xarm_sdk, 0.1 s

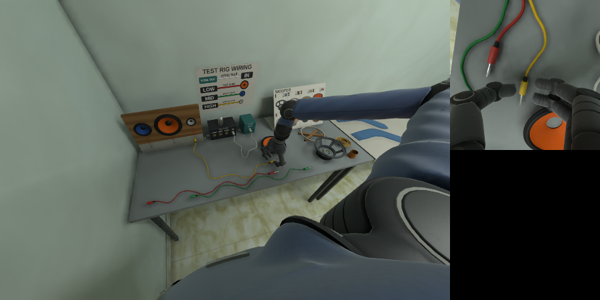R 537 -544 23, 3 -3 -100, 98 19 3, 29, tips 0 -26 159, 15 25 160, -15 25 160. Base. Head -25 48. Camera 126 -42 766, 61 -28 -74, -42 -91 0
arm.set_servo_cartesian([536.8, -544.4, 22.6, 178.4, 1.9, 100.7])
arm.set_gripper_position(161)
arm.move_thumb(0.0, -26.5, 158.6)
arm.move_index(15.2, 25.0, 160.2)
arm.move_middle(-15.2, 24.7, 160.1)
base.move(0.0, 0.0, 0.0)
head.move(-24.7, 47.6)

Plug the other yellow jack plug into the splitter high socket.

arm.set_servo_cartesian([535.3, -542.5, 10.2, 178.3, 2.0, 99.0])
arm.move_thumb(0.0, -26.9, 159.0)
arm.move_index(15.2, 25.6, 160.1)
arm.move_middle(-15.2, 25.4, 160.1)
head.move(-24.6, 47.6)
